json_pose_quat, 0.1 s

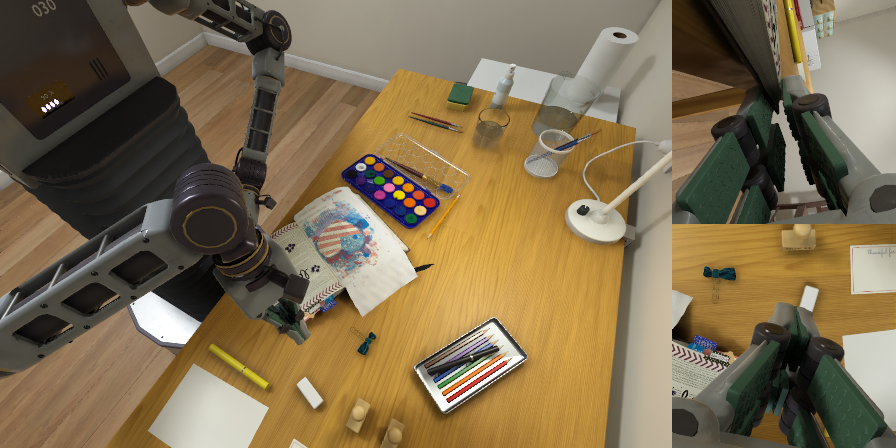R 653 -143 202, 33 -8 -94, -33 -94 -3, 0. L 378 -21 10, 46 -88 -11, 8 -8 99, 11. Camera 806 -238 690, -31 48 -82, 87 49 -5
{"right": {"position": [0.653, -0.143, 0.202], "rotation": [0.014, 0.971, -0.166, 0.173], "gripper": 0.000}, "left": {"position": [0.378, -0.021, 0.010], "rotation": [0.651, 0.721, 0.188, 0.149], "gripper": 0.011}}

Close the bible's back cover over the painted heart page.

{"right": {"position": [0.653, -0.142, 0.202]}, "left": {"position": [0.381, -0.024, 0.018], "rotation": [0.660, 0.709, 0.206, 0.138], "gripper": 0.000}}
